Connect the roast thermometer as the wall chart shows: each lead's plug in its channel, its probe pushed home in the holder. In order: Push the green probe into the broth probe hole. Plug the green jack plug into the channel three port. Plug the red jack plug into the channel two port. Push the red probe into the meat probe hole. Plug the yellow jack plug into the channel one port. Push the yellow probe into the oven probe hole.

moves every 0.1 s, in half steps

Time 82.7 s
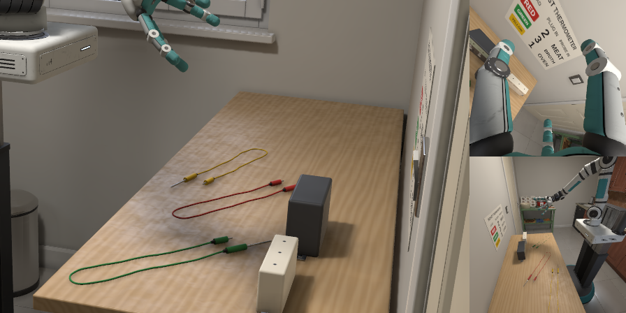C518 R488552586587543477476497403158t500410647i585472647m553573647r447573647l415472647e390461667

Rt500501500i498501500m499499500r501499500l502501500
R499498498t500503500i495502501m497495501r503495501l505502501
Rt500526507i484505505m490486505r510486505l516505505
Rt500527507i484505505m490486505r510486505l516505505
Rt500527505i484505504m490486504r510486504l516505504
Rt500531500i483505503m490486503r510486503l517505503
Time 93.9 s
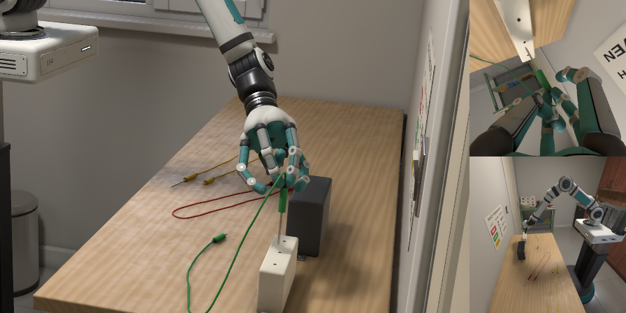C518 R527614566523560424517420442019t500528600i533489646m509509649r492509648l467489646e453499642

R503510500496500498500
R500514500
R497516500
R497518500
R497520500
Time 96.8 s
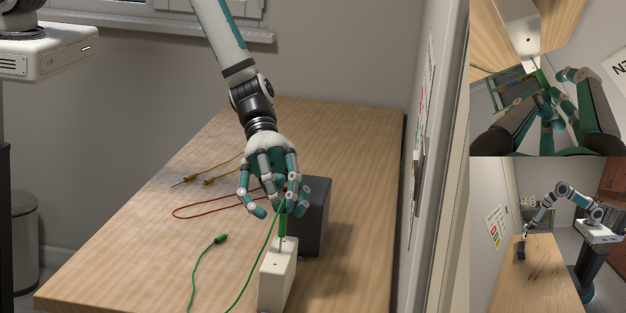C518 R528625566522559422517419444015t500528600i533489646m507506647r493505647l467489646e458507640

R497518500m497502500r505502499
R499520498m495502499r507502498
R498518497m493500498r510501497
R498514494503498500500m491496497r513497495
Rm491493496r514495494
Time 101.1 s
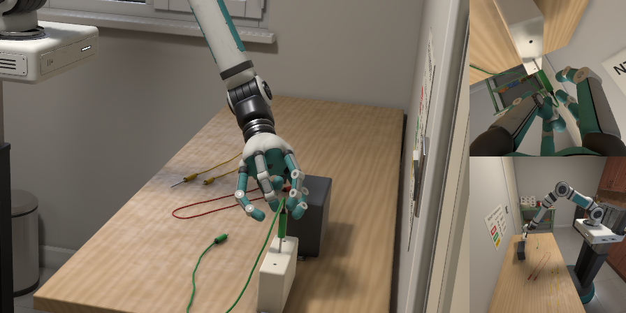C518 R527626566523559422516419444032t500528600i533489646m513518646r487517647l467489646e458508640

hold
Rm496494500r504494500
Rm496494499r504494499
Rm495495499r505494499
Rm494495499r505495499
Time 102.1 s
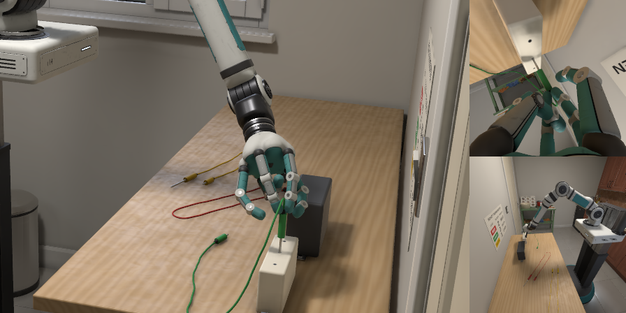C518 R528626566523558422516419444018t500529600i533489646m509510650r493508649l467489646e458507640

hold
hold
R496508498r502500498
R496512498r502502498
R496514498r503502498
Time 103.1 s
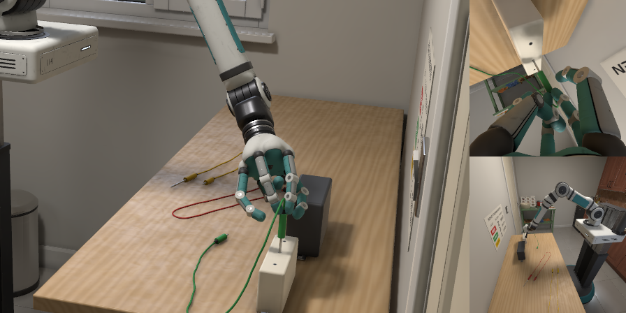C518 R528627567523558422516418445021t500528600i533489646m508512651r493511648l467489646e458508640

R495512497
R493514498r505493496
Rr507490495
R493514498
R493514498r507489494
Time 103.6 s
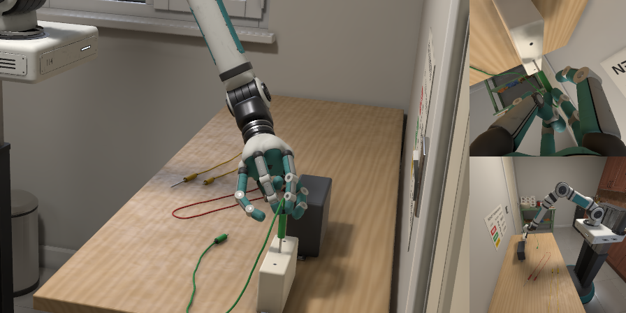C518 R528627567523557422516418445021t500529600i533489646m508512651r492511649l467489646e458508640

Rr508487492
hold
hold
hold
hold
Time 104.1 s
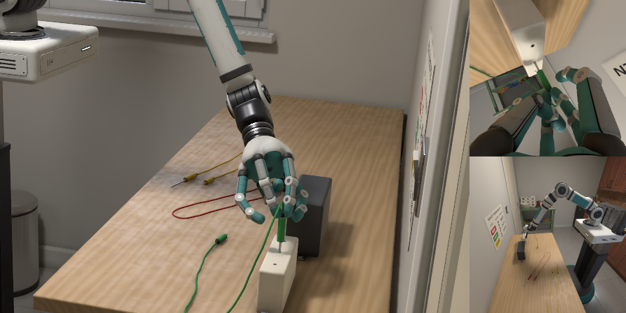C518 R528628567523558422516419444018t500528600i533489646m508509650r492507648l467489646e458509640

R494510499
R494516499
R496522501
R497522500
R496522498
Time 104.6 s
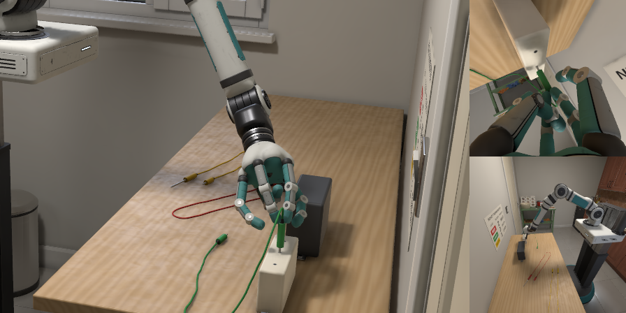C518 R528631567523558422516419444017t500528600i533489646m507509650r492507648l467489646e459511640

R494520499
R494520502
R496522501
R494522499
R494520499
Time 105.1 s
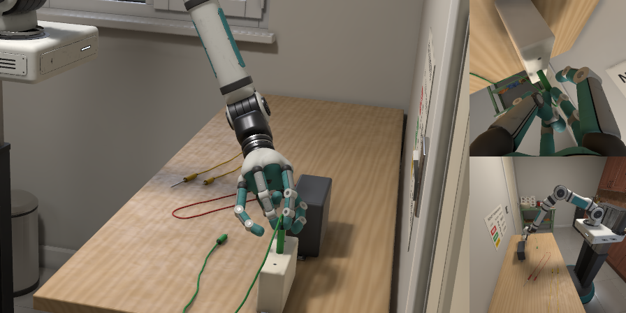C518 R528634567523558422516418445018t500529600i533489646m508510650r492508648l467489646e461513639

R494522499
hold
Rr504497497
Rr507494495
R495516497r509491493
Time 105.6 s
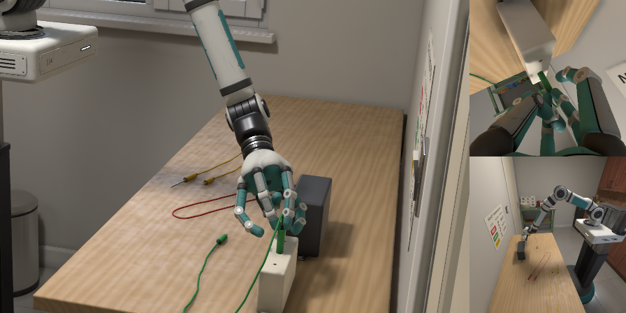C518 R528634567523557421516418445022t500529600i533489646m507512651r492511649l467489646e461514639

R496510495r511489492
R497502492
R497494492r512490491
R498488494
R496488495
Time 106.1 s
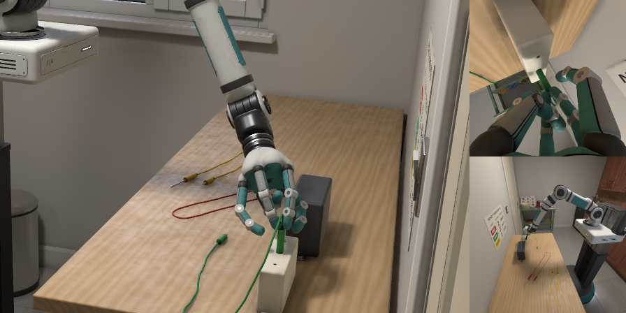C518 R528633566523559422516419444016t500528600i533489646m507507649r492506647l467489646e460513639

hold
hold
hold
Rm504506501r496506501
hold
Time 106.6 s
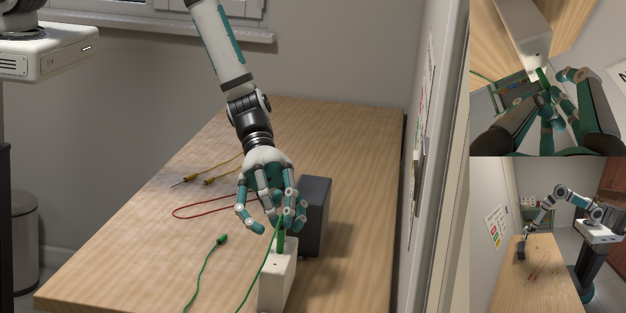C518 R528632566523559423516419443015t500528600i533489646m508505648r493505645l467489646e460512639

Rr496506501
Rm504506500r495505500
R498500501m503507500r496506500
Rr498506500
Rm499504499
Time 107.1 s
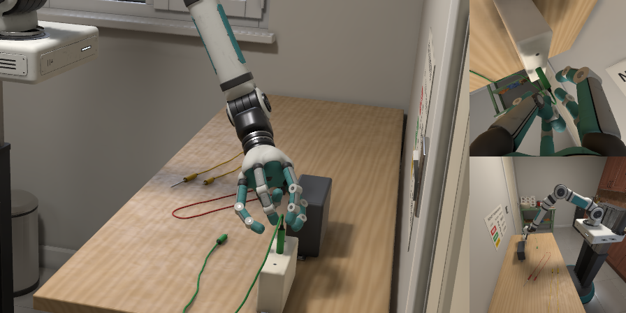C518 R528632566523559422516419443030t500529600i533489646m514515649r487515646l467489646e460512639

Rm499501498r501502500
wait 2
Rm500501500r500500501
hold
R497498502
R493494511507504502500
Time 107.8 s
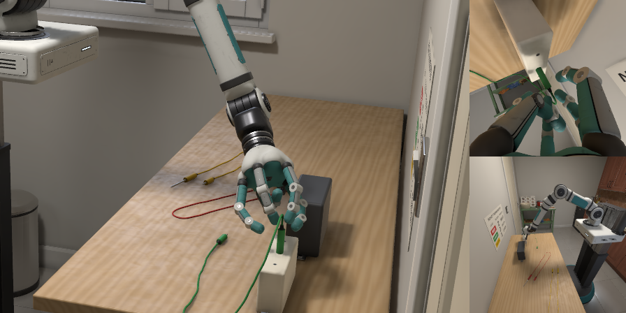C518 R527632567522559423516420443030t500528600i533489646m512516647r488516647l467489646e460512639

R490488523515510506500
R486488537525512508500
R481490546532514508500
R474496551533514507500
R473502552535514505500
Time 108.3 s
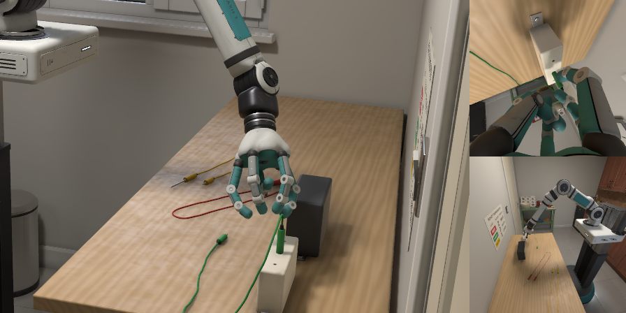C518 R522631578510578438513438423030t500528600i533489646m512516647r488516647l467489646e457504642

R470506552537512504500
R470510552537512504500
R467516552537514504500
R466518550535514503500
R466522547535514503500
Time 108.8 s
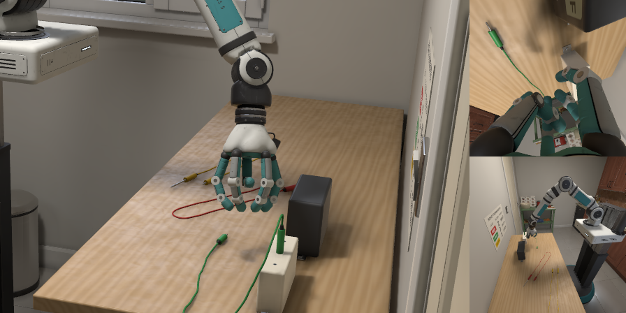C518 R514636594501594466504466406030t500529600i533489646m512516647r488516647l467489646e453499642

R468524543537514504500
R470524539535514503500
R472524535535516503500
R472524530537516501500
R477524526536516500500
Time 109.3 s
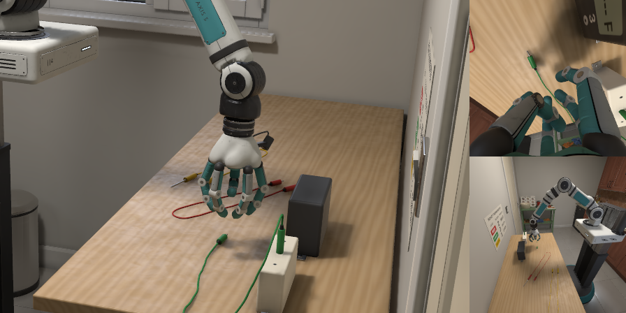C518 R507643604497600499490498400030t500528600i533489646m512516647r488516647l467489646e452501637

R479522522534516498500
R481520518535516495500
R484520512533516494500
R485518510532518492500
R486518508534518491500
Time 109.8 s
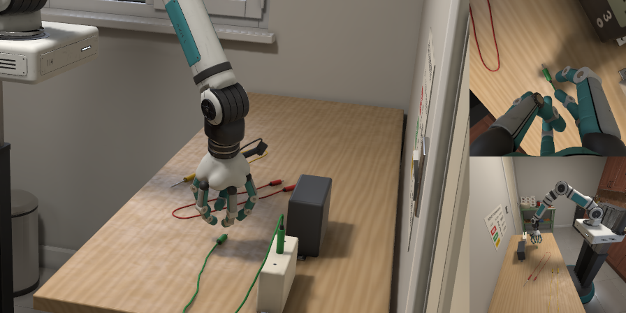C518 R503648610504596529475529408030t500528600i533489646m512516647r488516647l467489646e450506628

R488516504533518489500
R490516500528516488500
R492514499524514488500
R494510499520512489500
R497506500514510492500
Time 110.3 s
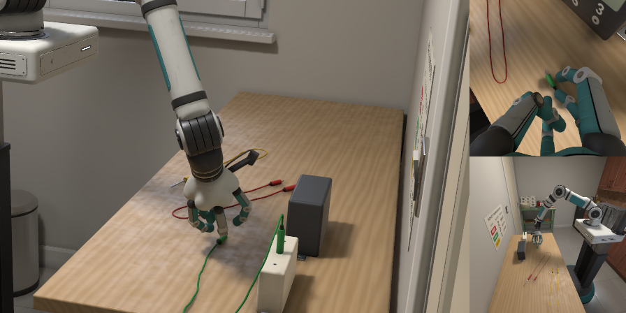C518 R502652610519585549468552421030t500529600i533489646m512516647r488516647l467489646e447514618

R497500500506506495500
hold
hold
hold
R502518509502498499500
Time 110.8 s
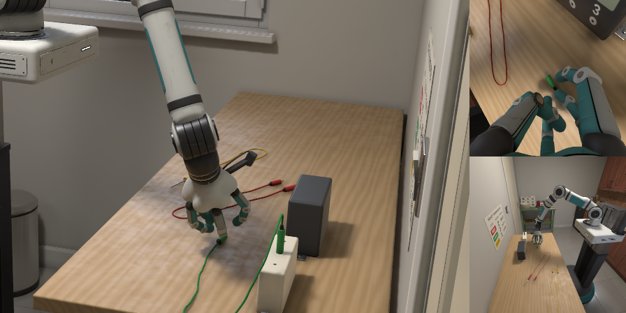C518 R502652610521584550467554423030t500528600i533489646m512516647r488516647l467489646e447515617

R505534516
R504534515
R502522506
R498516501
R497512500
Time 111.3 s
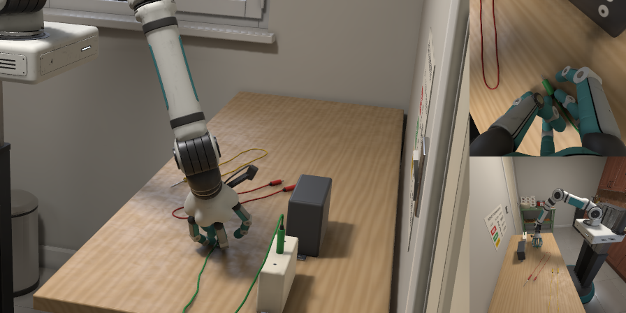C518 R503660612521584551468555423029t500528600i533489646m512516647r488515647l467489646e449521617

R498506501
Rr501503500
Rm500504501r502505500
Rm501505502r502507501
Rm501507502r501508502
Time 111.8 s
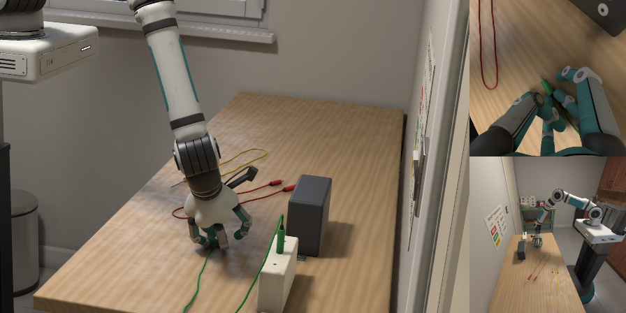C518 R503660612521584551468555423028t500528600i533489646m511515646r489516645l467489646e450521616

R497502502m494496500r507497500
hold
Rr506495500
Rm493496499r505495499
Rm492497499r505495499
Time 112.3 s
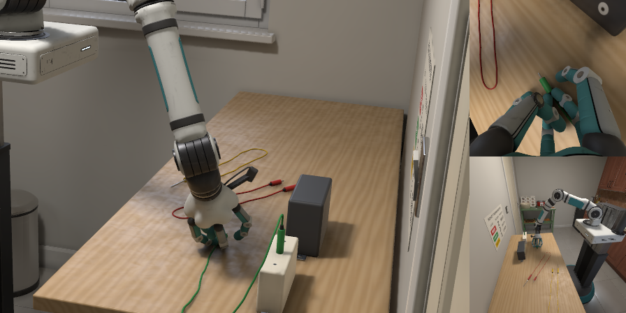C518 R503661612521584551468555423021t500529600i533489646m509510647r491511647l467489646e450522616

Rm491498499r505495499
hold
hold
hold
hold
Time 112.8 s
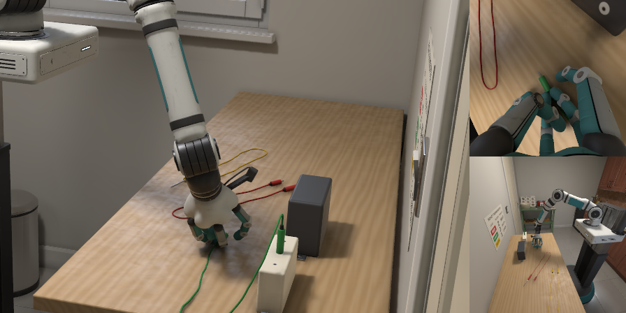C518 R503661612521584551468555423019t500528600i533489646m508508648r491508648l467489646e450522616

R498488501
R498474501
R498458501496500501500
R498450501492500503500
R500466503
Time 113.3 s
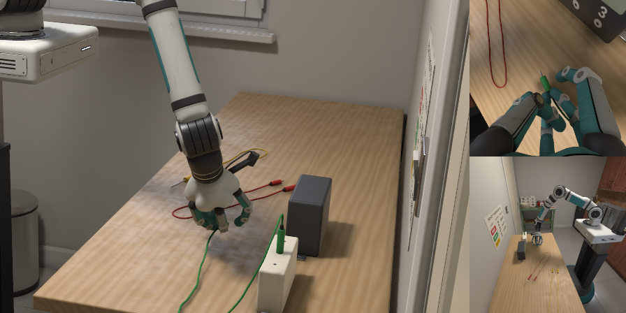C518 R503652612520586548467552421019t500528600i533489646m508509648r490508648l467489646e448514619

hold
hold
hold
R497498500
hold
hold
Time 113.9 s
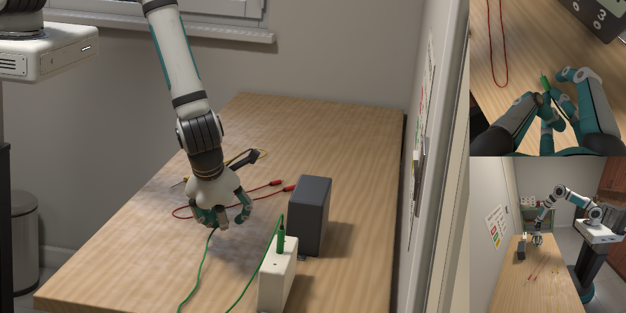C518 R503652612519586548467552421019t500528600i533489646m508509648r490508648l467489646e448513619

R498496501503508498500
R499494498505516496500
R499494498508524497500
R500494500509530495500
R501494502511534494500
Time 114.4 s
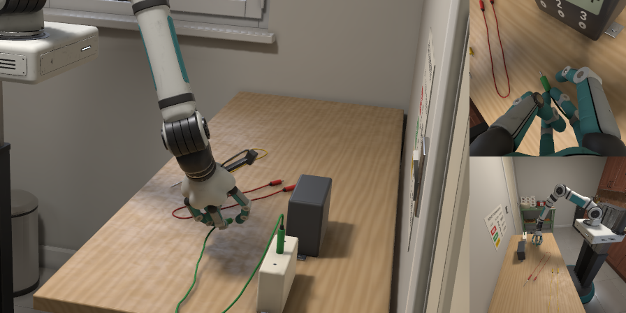C518 R504651612532582548454558433019t500529600i533489646m508509648r490508648l467489646e446512618

R502494503509534495500
R504496505510534497500
R505496506510532497500
R507498505509532498500
R509498505509534498500
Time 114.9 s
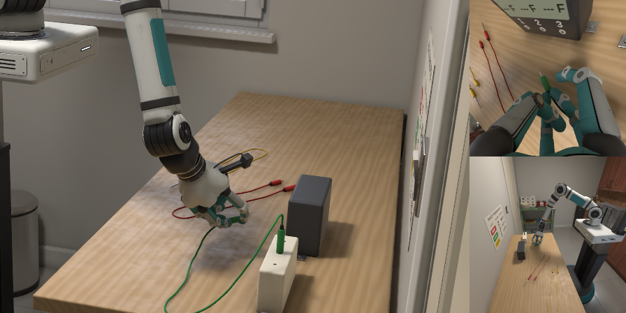C518 R506650613547577543439564453019t500528600i533489646m508509648r490508648l467489646e444510617

R511498507509534498500
R512498508507534499500
R513500510506534501500
R514502512506534501500
R516502510506534501500
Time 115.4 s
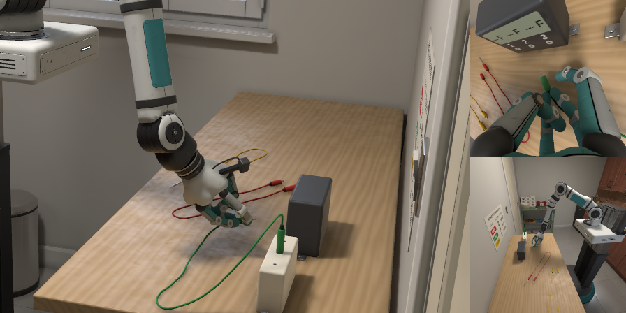C518 R510651615559574531428566480019t500528600i533489646m508509648r490508648l467489646e445509620

R519502508506534501500
R520504509504534502500
R522504508504534502500
R522506505502534503500
R522506505502534503500
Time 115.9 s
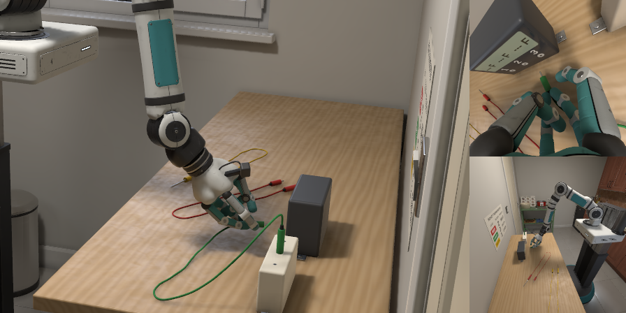C518 R517652616565575512424564510019t500529600i533489646m508509648r490508648l467489646e450508626

R519506505502532503500
R517506502504530502500
R514504499503524500500
R510502497500518500500
R504500499
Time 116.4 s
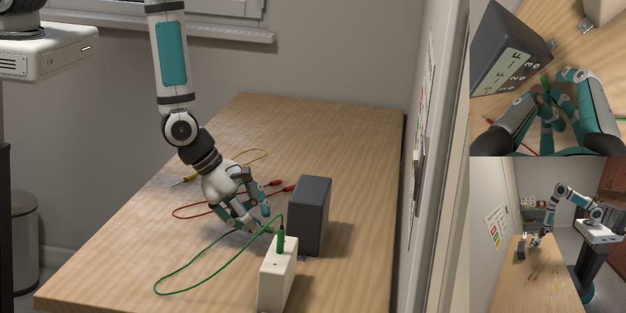C518 R522654616565576499428563528019t500529600i533489646m508509648r490508648l467489646e454509632

hold
R497498500500500500500
hold
R500498500
R507498499501496502500
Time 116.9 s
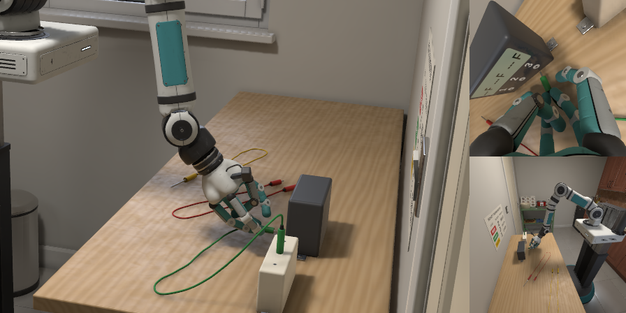C518 R522654616565576499427563528019t500528600i533489646m508509648r490508648l467489646e455509632

R513498497500492503500
R512498496
R508498497
R508498497
R509496498
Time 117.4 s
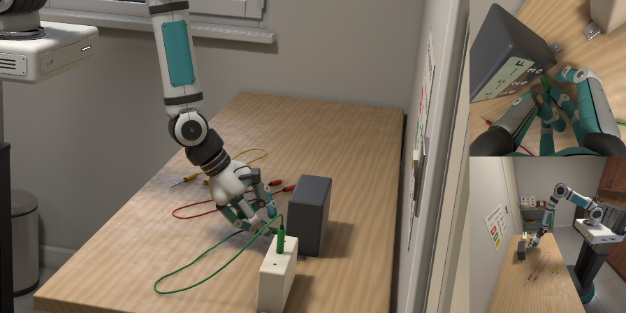C518 R525654615564577501426562526019t500528600i533489646m508509648r490508648l467489646e455510632

R509496498501504502500
R507496499502508503500
hold
hold
hold
hold
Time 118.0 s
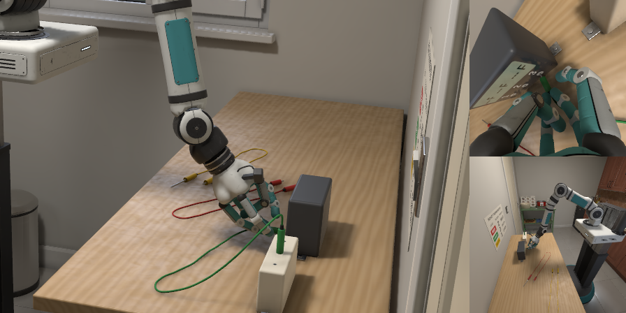C518 R526654615563578500426560529020t500529600i533489646m507510648r490509648l467489646e456510633

R506498495
R511498494
R509496495
hold
hold
Rm496493496r507494496
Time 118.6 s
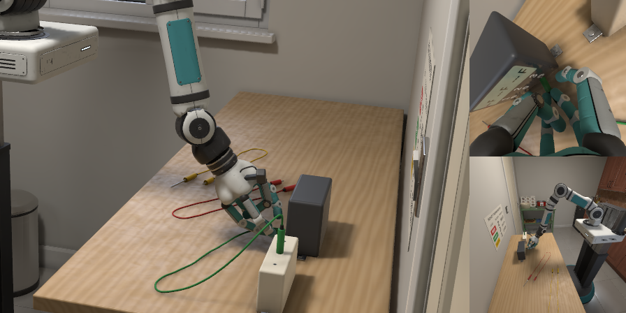C518 R528654614563578500426560529021t500529600i533489646m507511649r490510649l467489646e456510633

Rm494490494r510492494
Rm493491494
Rm492494495r508494495
Rm492497496r507496496
hold
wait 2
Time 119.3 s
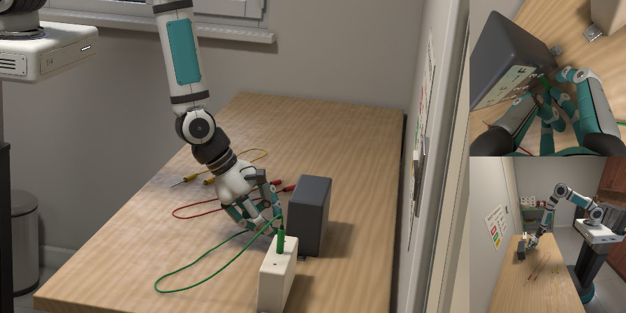C518 R527654615563578500426560529018t500529600i533489646m509507647r492508648l467489646e456510633

hold
hold
R507496499
R512494498
R515494496
R517494496
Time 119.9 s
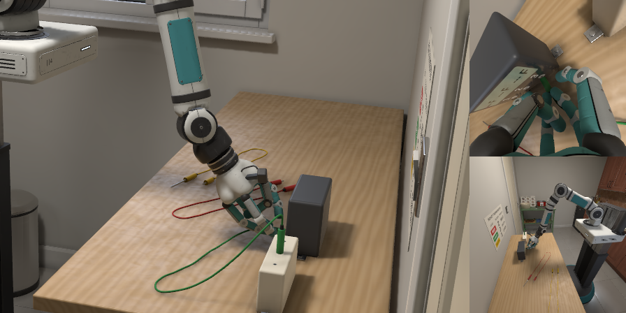C518 R528654615562578500425560529020t500528600i533489646m509509648r492509648l467489646e456510633

R519494495499502498500
R521492494
hold
hold
Rr507492495
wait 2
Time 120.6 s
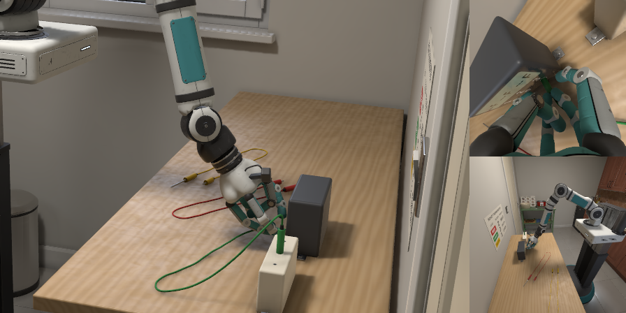C518 R530653614562579499425559529021t500529600i533489646m508511648r491511648l467489646e456510634

R506498498
R499498498
R490500500
R484500500
R486500501m494497497r507496497
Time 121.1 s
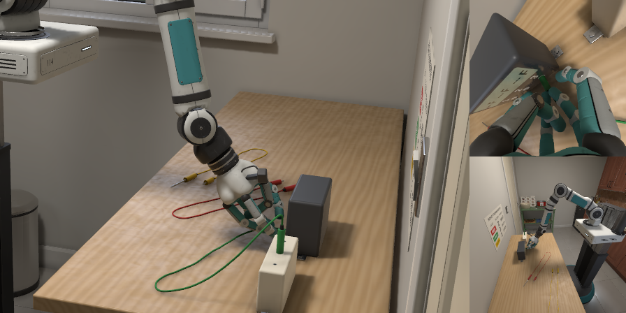C518 R528654614563578499426560529015t500528600i533489646m506506646r492505647l467489646e456510633

Rm495499498r508498497
Rm495499498
Rm495498497
Rm504506501r496506501
hold
Rm504506501
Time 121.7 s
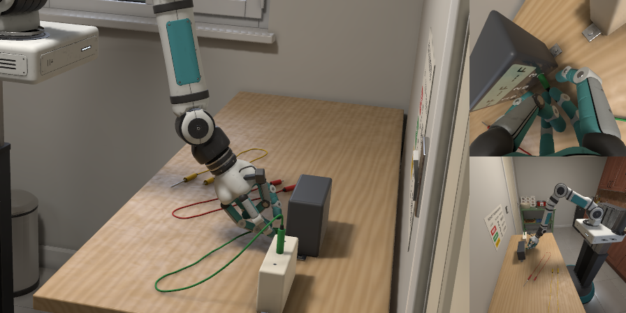C518 R527654615563578499426560529019t500528600i533489646m509508646r491508647l467489646e456510633

Rm504506500r496506500
Rm503506500r497507500
Rr499505499
Rm501503500
Rr501502500
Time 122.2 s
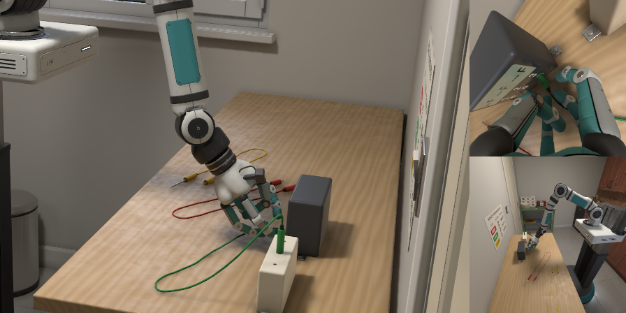C518 R527654615563578499426560529030t500529600i533489646m513516646r488516646l467489646e456510633

hold
hold
R491478515498492501500
R486460534498482504500
R490458564497476505500
R495466591495472507500
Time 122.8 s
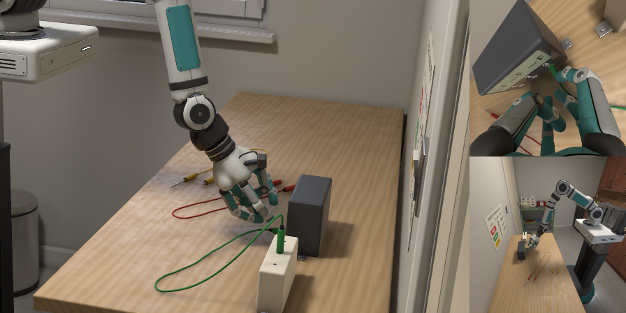C518 R526648622561579504422559520030t500528600i533489646m513516646r488516647l467489646e454503637

R503476603495468507500
R505484606497468505500
R507490605498468504500
R507494605497468502500
R510496605497470502500
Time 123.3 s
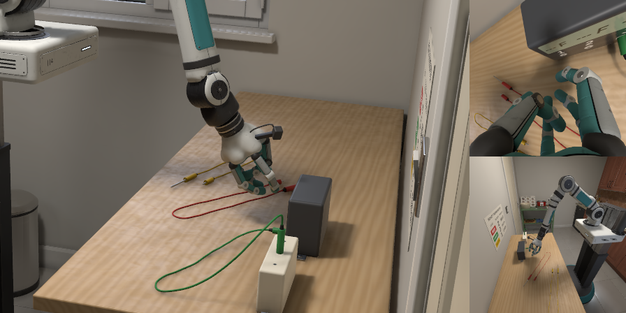C518 R527644649554582517417556495030t500528600i533489646m513516646r488516647l467489646e456498652

R510498605497470502500
R511502604496468501500
R511504604494468499500
R511508604494468499500
R510512602494468499500
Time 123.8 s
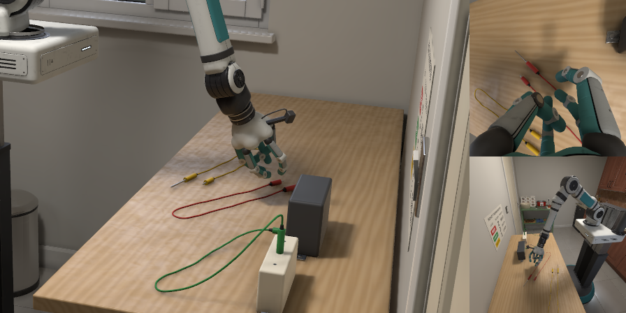C518 R531645681546584528423553465030t500528600i533489646m513516646r488516647l467489646e460500667

R508518593494468499500
R508520581494470499500
R504522556494476499500
R502520532494484499500
R499512511497492500500
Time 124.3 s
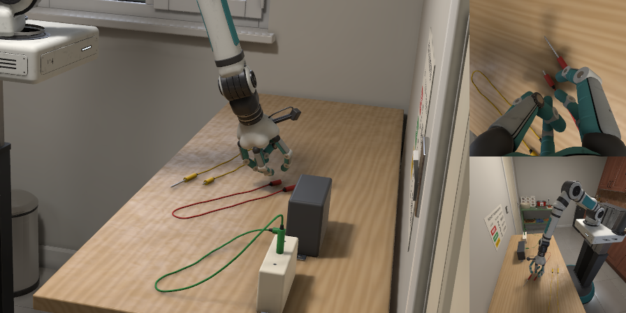C518 R533652700538586533434550445030t500529600i533489646m513516646r488516647l467489646e464506677

R498502501
hold
R496498498500500500500
hold
R498502501
